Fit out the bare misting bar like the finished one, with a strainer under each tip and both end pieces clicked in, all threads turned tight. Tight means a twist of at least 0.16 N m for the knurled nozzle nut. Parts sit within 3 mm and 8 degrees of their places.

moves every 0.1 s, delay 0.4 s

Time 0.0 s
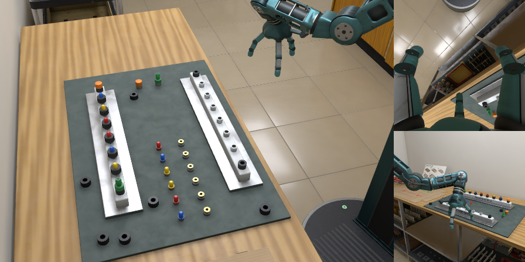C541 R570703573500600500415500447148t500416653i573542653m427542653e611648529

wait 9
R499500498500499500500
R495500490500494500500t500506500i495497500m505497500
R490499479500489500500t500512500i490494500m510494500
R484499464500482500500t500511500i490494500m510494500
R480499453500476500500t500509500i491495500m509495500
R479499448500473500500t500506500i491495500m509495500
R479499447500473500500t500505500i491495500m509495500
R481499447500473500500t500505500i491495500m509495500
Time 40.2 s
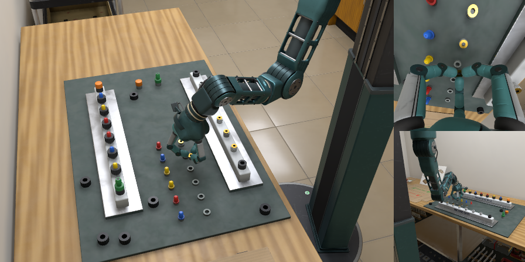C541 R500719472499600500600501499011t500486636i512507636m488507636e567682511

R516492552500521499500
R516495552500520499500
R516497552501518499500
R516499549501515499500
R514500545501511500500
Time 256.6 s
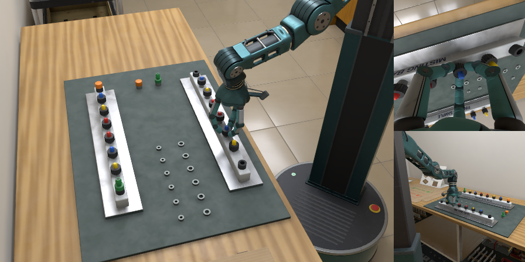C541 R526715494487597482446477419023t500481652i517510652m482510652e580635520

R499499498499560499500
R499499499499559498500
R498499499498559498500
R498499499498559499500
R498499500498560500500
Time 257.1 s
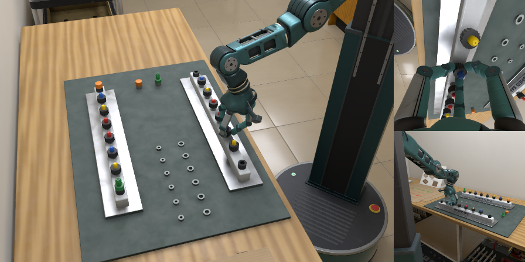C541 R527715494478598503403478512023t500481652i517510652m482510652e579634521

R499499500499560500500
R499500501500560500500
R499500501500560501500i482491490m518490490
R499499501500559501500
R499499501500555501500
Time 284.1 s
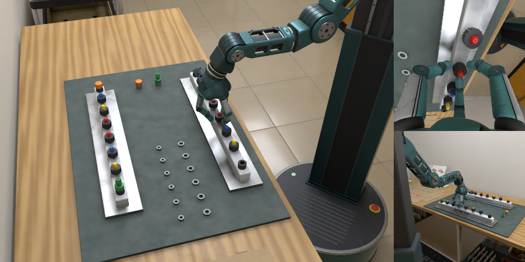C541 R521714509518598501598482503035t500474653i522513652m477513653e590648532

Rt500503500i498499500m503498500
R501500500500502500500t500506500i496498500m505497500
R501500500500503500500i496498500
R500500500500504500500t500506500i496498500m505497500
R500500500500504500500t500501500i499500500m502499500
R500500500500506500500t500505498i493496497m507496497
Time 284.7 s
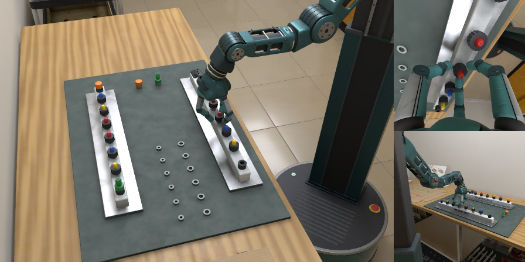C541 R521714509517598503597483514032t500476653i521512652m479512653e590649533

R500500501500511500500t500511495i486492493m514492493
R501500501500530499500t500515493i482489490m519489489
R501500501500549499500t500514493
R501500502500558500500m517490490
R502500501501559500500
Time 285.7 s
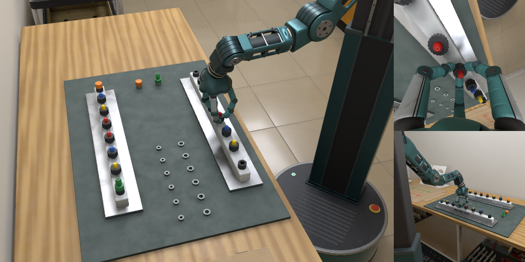C541 R521715510512598487564482425023t500481652i518510652m483510652e587646529

R503500499498559501500
R502500498498559501500
R502500498499559500500
R501500497499560500500
R500500497500560500500
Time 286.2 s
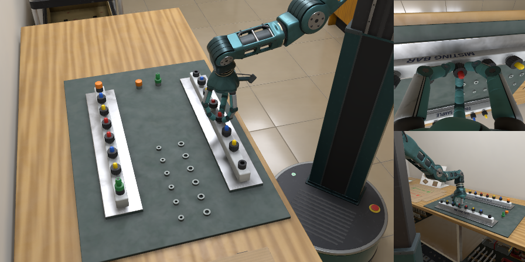C541 R522715510491598480462479410023t500481652i518510652m483510652e580639528

R500500497500560500500
R499500497499559500500
R499500498499559499500
R498500498498560498500
R498500498498560498500
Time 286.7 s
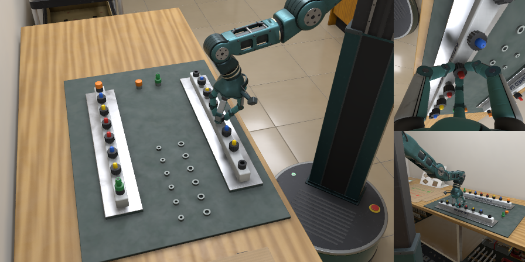C541 R522715510478598499403478492023t500481652i518510652m483510652e578637529

R498500499498560499500
R498500500498559500500
R498500500499559501500
R498500500500559501500
R498500501500560500500
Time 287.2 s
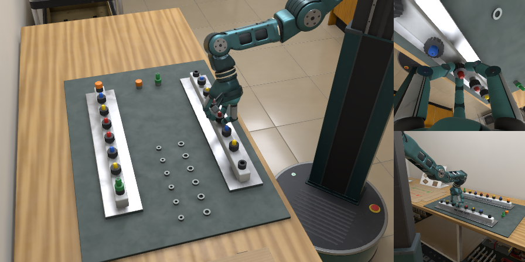C541 R522715509491598517449481584023t500481652i518510652m483510652e579639532

R498500501500560500500
R499500501500555501500
R499500500500535501500
hold
R500499500500502500500
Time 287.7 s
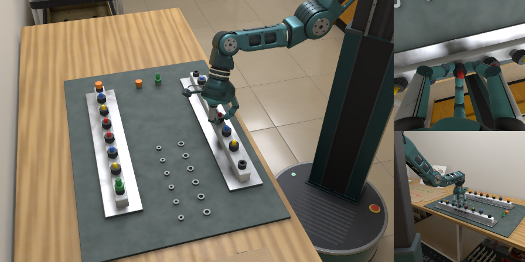C541 R521715509510598515551482584023t500481652i517510652m483510652e587647535

hold
hold
R500500500500501500500t500509496i487493494m514492493
R500500500500502500500t500503499i495498498m505497498
R500499500500498500500t500499500i501500500m499500500
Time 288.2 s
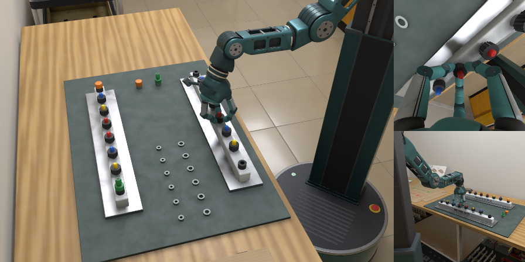C541 R521715509514598509581483556023t500481652i518510652m483510652e590649534

R500499499500491500500t500499500m499501500
R501499499501473500500t500499500i501501500m499501500
R502499500501455499500t500498500i501501500m498501500
R502499500500446499500t500496499i503502499m497502499
R502499499499444500500t500496499
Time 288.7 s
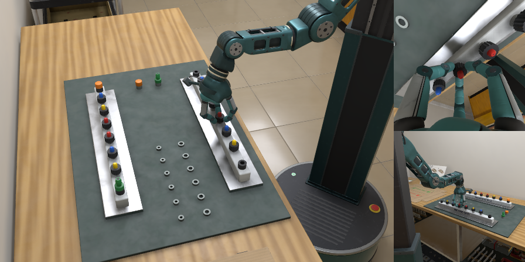C541 R521715509514599510580483557026t500480652i519511653m481511653e590649534

R501499499499444500500t500498500i501501500m498501500
R501500500500444500500
R501500501501445500500t500499501i500500501
R501500501502445501500
R501499500502445502500
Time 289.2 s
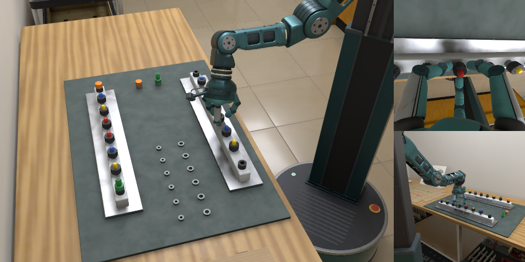C541 R522714509502598518510482598034t500475652i522513652m478513652e586646535

R502499501502445502500
R502500501501445501500
R501500501501444501500
R500500502500444500500
R499500502500445500500
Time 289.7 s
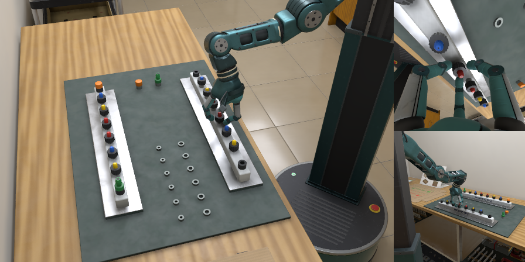C541 R522714509483598512422479559035t500474653i522513653m478513653e580640532

R499500501500445500500
R500500501500445500500
R499500501501445500500
R499500500501444499500
R499500499502444499500
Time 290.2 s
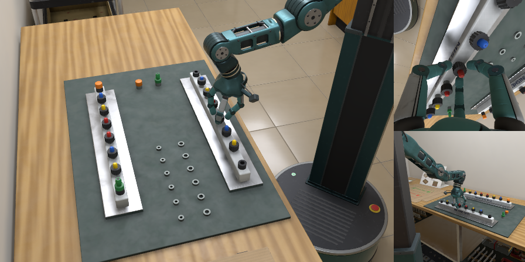C541 R522714510479597491409477464035t500474653i522513653m478513653e578637530

R498501500503445500500
R498502499503445500500
R499501499503448500500
R500500500502467501500
hold
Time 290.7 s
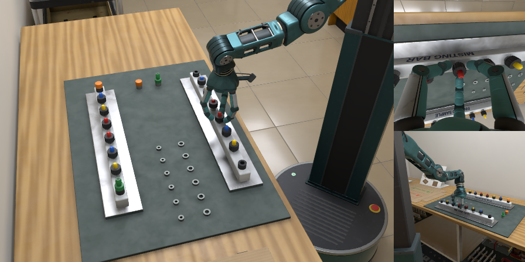C541 R522714510497598479483479404035t500474653i522513653m478513653e580638528

hold
hold
R500501500500502500500t500505500i495497500m505497500
R500500500500503500500
R500500500500504500500t500506500i495497500m505497500
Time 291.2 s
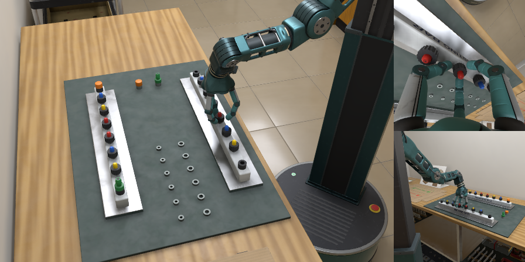C541 R521715510507598484541483410035t500474653i522513653m478513653e584643528

R500500500500504500500t500506500i499499500m501499500
R500500500500506500500t500501500i497498499m503499499
R500500500499512500500t500507497i489494495m510494495
R501500499498530499500t500512493i481489489m518490490
R502500500497548500500t500516491i477487486m522488487
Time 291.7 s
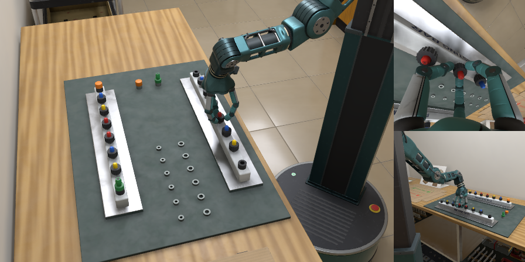C541 R521715510506598484537483409027t500479653i519511653m481511653e584642528

R502500499497558500500m521488488
R502499499497560501500t500515493i479488488
R502499498498560501500
R501499498499560500500
R500499498499560500500
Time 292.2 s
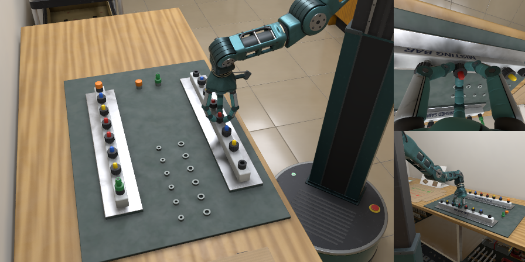C541 R522715510499598480496480402023t500481652i518510652m482510652e581640528

R500499497499560500500
R499499497500560500500
R499499498499560500500
R498499498499560499500
R498499498498560498500
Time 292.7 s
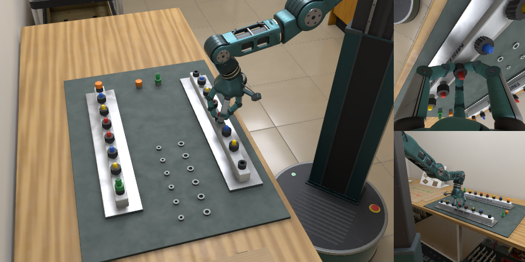C541 R522715510478597494407477470023t500481652i518510652m483510652e578637529

R498499499498560498500
R498499499497560499500t500513494i481490489m519490489
R498499500498560500500t500514493i479489488m521489488
R498499500499560500500i480489489m521488488
R499499500500561500500t500515493i480489489m521489488
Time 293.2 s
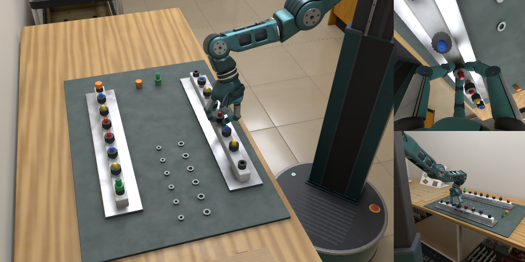C541 R522715509484598513424480561023t500481652i517510652m482510652e578638531

R500500500500561500500i481490489m522488487
R500500501501561501500i481490489m523487486
R500500501501557501500i481490489m522488487
R501500500500536500500
R501500500500514500500t500513494i480490489m523487487
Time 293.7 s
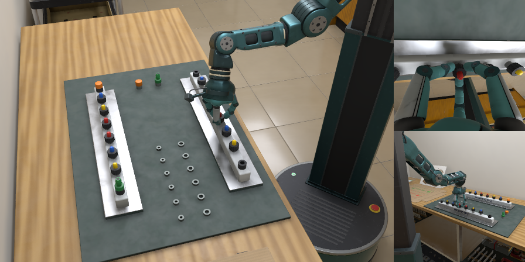C541 R521715509506598516531482594022t500481651i516509652m481511653e585645535

Ri479490489m524487486
R502500500501501500500t500512494i479490489m524487486
Ri479490489
Ri479490489m524487486
Rt500509496i483493492m519490490
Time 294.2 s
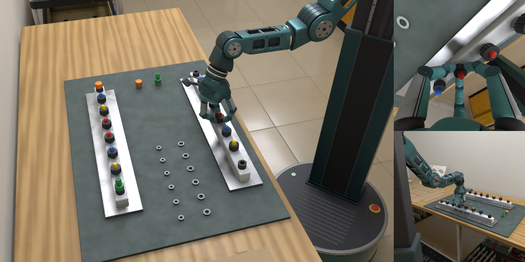C541 R521715509515599509581483556023t500483651i517510652m481511653e589648534

R501500500500503500500t500503499i494497498m506497498
Rt500499500i501500500m499500500
Rt500499500m499501500
R502501500501498500500t500498500i501501500m499501500
R501501500500495500500t500498500i501501500m498501500
R501499500500489500500t500494500i504503500m496503500
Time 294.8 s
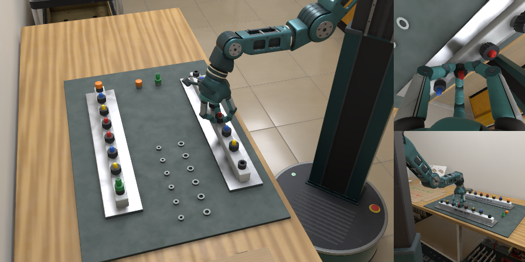C541 R521715509514599509582483555023t500482651i518510653m481511653e589649534

R501493500500473499500t500492500i505503499m496502499
R501485500500457499500t500494500i504502499
R500479499500449500500t500497501
R500477499500447500500
R498482500500447500500
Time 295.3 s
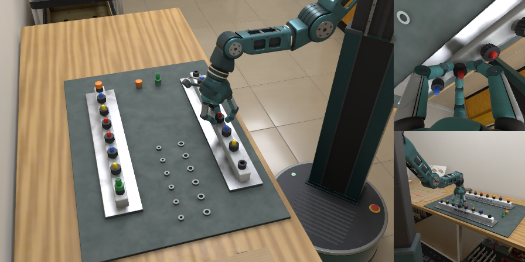C541 R521715509513598512574482565033t500477652i522513653m477513653e590649534

R497491502500447500500
R494497503501448500500
R493499504502449500500
R492499505502449501500i499500500
R492500506502449501500
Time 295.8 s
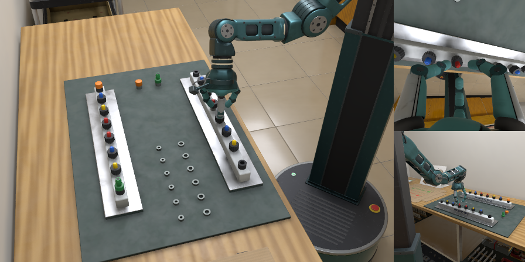C541 R521706509500598518501482598040t500472653i525514652m475514652e585645535

R492500508501449502500
R493499509500449501500
R494499511500449501500
R494499511500449500500
R496500512500450500500
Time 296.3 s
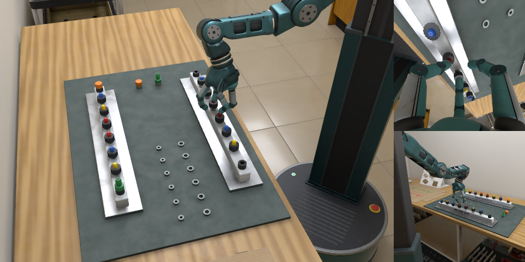C541 R517705512482598511416479550040t500472653i524514652m475514652e576635532

R498500512500450500500
R501501513501449500500
R502500512501449500500
R502499511501449499500
R503500510502449499500
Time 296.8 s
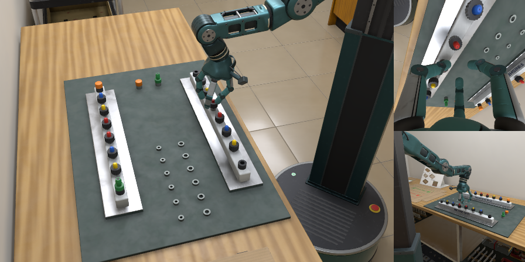C541 R514705518479597491410477462040t500472653i524514652m475514652e572631533

R504500508503448499500
R505500506503448500500
R504501505502448501500
R503503503501448501500
R502507502501447500500
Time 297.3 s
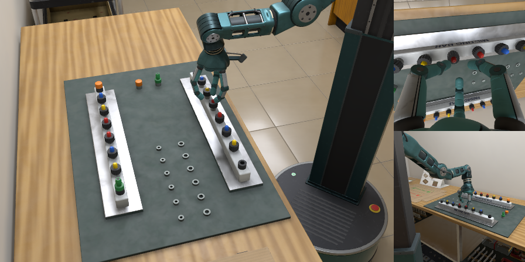C541 R515705524496598480478480405040t500472653i524514652m475514652e576637535

R501512500501447500500
R500515499500447500500
R499515498500448500500
R499513499500454501500
R500509499499463501500
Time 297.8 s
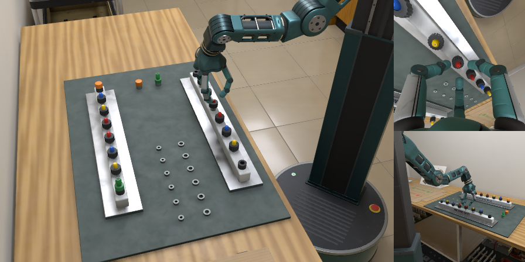C541 R517707526512598487566482427040t500472653i524514652m475514652e585645536

R500505500499478500500
R500502501500492500500
hold
R501500500
Rt500503500i498499500m502499500
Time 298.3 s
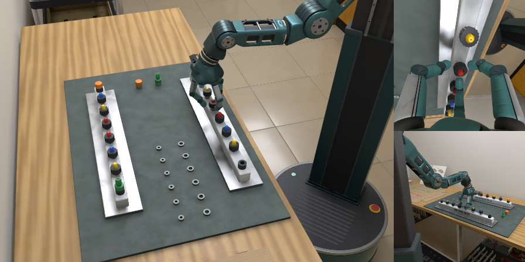C541 R516713525518598499598482494040t500472653i524514652m475514652e588649539

R501500500500501500500t500506500i497498500m504498500
R500500500500503500500i497498500
R500500501500504500500t500506500i497498500m504498500
R500499500500504500500t500506500i497498500m504498500
R500500500500503500500t500506500i497498500m504498500
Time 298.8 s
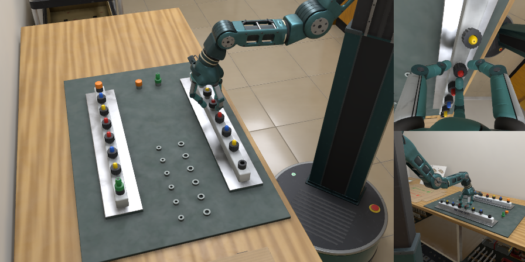C541 R517713525518598500598482501037t500474653i523513652m476514652e588649539

R500500500500504500500t500500499i496498500m504497500
R501500500500506500500t500504498i497498499m503498498
R501500500500511500500t500509496i491495496m510494495
R501500501500530500500t500515493i485491491m516491491
R501500501500548500500t500516493i483490491m517490491
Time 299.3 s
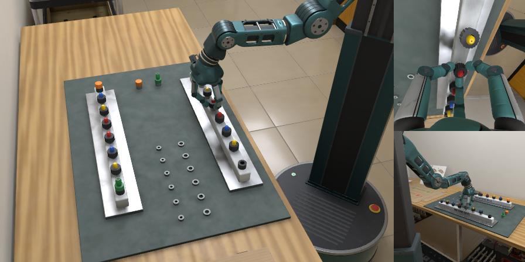C541 R516713526517598499598483495026t500481653i520511652m481511653e588649539

R502500501500558500500
R502499501500560500500
R502500501500560499500
R502500500500559499500
R502500500499559499500
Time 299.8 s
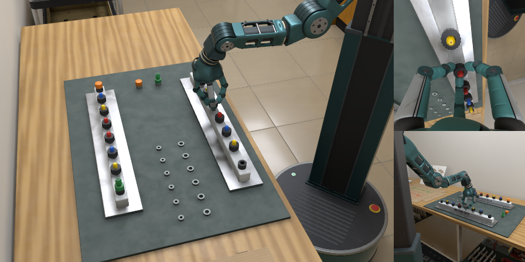C541 R517714526516598492588482455023t500482652i518510652m482510652e587648538

R502500499497559500500
R502500499497559500500
R502499498497559501500
R501500497498560501500
R501500497499559500500
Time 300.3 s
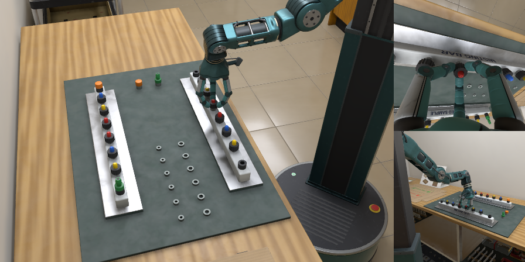C541 R517714526497598481490481402023t500482652i518510652m482510652e580641535

R500499497499559500500
R499500497499560500500
R499500497499560501500
R498500497499559501500
R497500498499559499500
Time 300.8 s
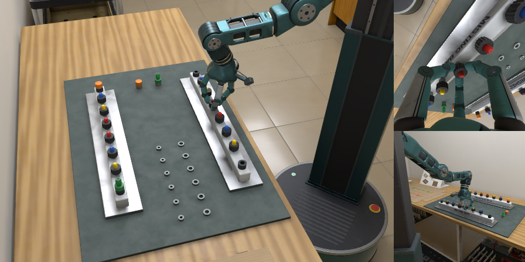C541 R518714526479598493409478464023t500482652i518510652m482510652e576637537

R497500498498560498500
R497500499497560499500
R497500500497559500500
R497500501498559500500
R497500501500559500500
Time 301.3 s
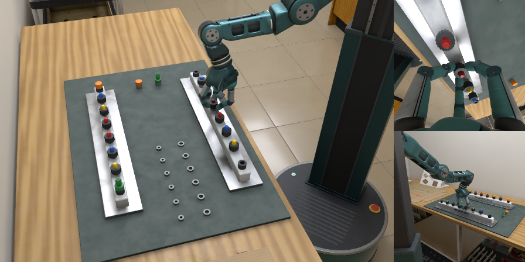C541 R518714525483598513420479556023t500482652i518510652m482510652e576638539

R498500501500559500500
R498500501500559501500
R499500502501559501500
R499500502501555500500
R499500501500535500500
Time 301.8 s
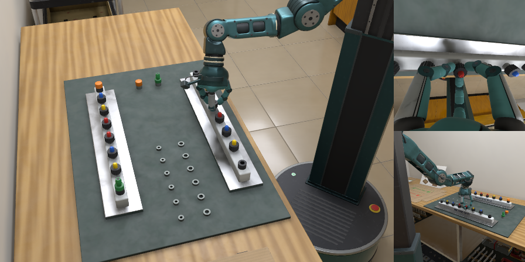C541 R517714525505598517524482596023t500482652i518510652m482510652e582644542

R500500500500513501500
hold
hold
R500500500500501499500t500510495i488492493m513492493
R500499500500502499500t500504499i496497498m505497498
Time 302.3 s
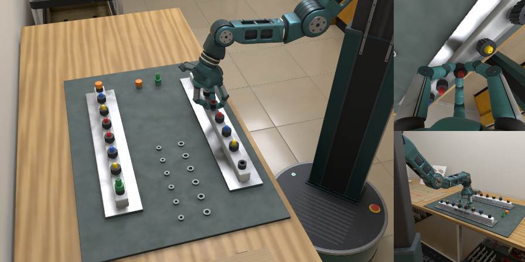C541 R516714525516598508587482546023t500482652i518510652m482510652e587648541

R500499500500499500500t500499500i501500500m499500500
R501499500501490500500t500499500m499501500
R502499500501470500500t500498500i501501500m499501500
R502499499500451499500t500498500i502501500m498501500
R502500499499442499500t500495499i504502500m496502500
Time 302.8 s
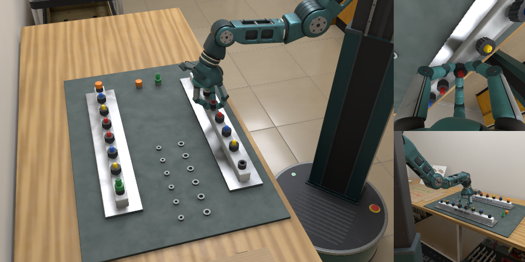C541 R516714525516598507588483543024t500482653i518511652m482510652e588649541

R501499499499440500500t500495499m497502500
R501499500500439500500i502501500m499501500
R501499500500439500500t500499500
R502500500501440500500
R502500500502440501500
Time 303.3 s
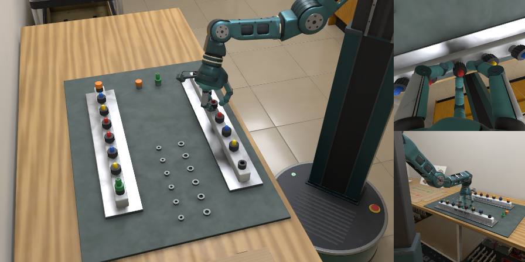C541 R517714525507598516537482591033t500476653i522513652m478513653e585647542

R502499500502440502500
R501499501502440502500
R501500502501439501500
R500499502500439500500
R500499502500440500500
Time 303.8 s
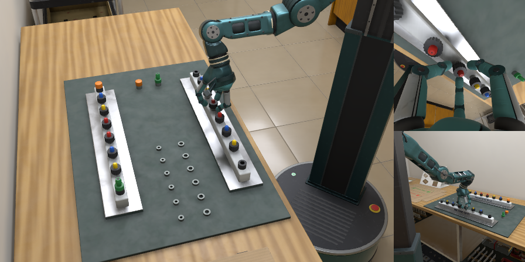C541 R517713525486598515434480573036t500474652i523513652m477513653e578640540

R499500501500440500500
R500501501500440500500
R499500501501439500500
R499500500502440499500
R498499499503440499500
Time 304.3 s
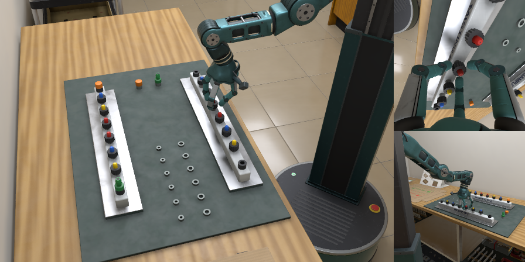C541 R517713526478597496404477484036t500474652i523513652m477513653e576637538

R498500499503440499500
R499501499503439500500
R499501499502439500500
R500500499501440500500
R499500499500440501500
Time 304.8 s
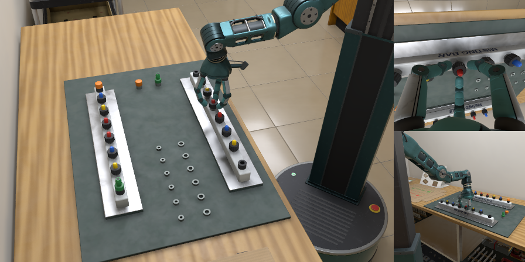C541 R517713526496598480482480404036t500474652i523513652m478513653e578639536

R500501500500440501500
R500501500500440500500
R500502499500444500500
R499501499500464501500
hold
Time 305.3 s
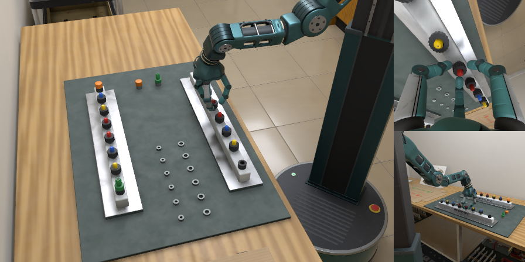C541 R517713525513598488572482433036t500474652i523513652m478513653e585646537

R500500501500498500500
hold
hold
R501500500500502500500t500502500i498499500m503498500
R501500500500503500500t500505500i496498500m505497500
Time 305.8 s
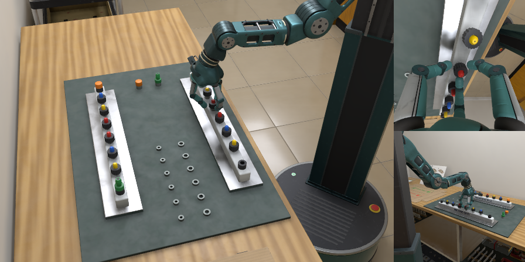C541 R516714525517598501598483501036t500474652i523513652m478513653e588649539

R501500500500503500500
R500500500500504500500t500505500i496498500m505497500
R500500500500506500500t500505500i496498500m501500500
R500500501500512500500t500501500i499500500m502499499
R501500501500530500500t500504498i493496497m509495496
